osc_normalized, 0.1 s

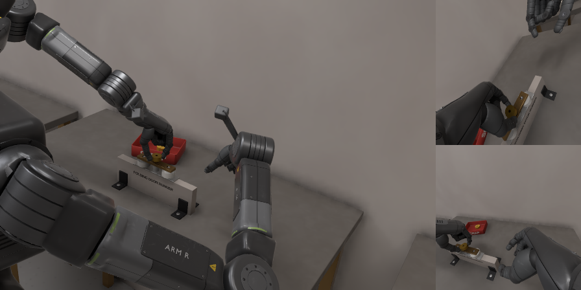R 524 -74 191, -15 65 -74, 98 21 0, 21, tips 15 22 125, 15 72 126, 6 44 74, -10 40 66, -21 39 60. L 505 122 130, 0 1 -100, -95 32 0, 11, tips 16 -28 124, 15 -66 125, 7 -43 65, -10 -40 59, -22 -40 53. Base. Camera -230 -751 787, 66 59 -47, 70 -70 10

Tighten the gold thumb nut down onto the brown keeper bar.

[0.000, 0.000, 0.000, 0.000, 0.000, 0.000, 0.57, 0.000, 0.000, 0.000, 0.000, 0.000, 0.000, 0.000, 0.000, 0.000, 0.000, 0.000, 0.000, 0.000, 0.000, 0.000, 0.002, -0.002, 0.000, -0.003, -0.002, -0.031, 0.74, 0.000, 0.000, 0.000, 0.000, 0.000, 0.000, 0.000, 0.000, 0.000, 0.000, 0.000, 0.000, 0.000, 0.000, 0.000, 0.000, 0.000, 0.000]
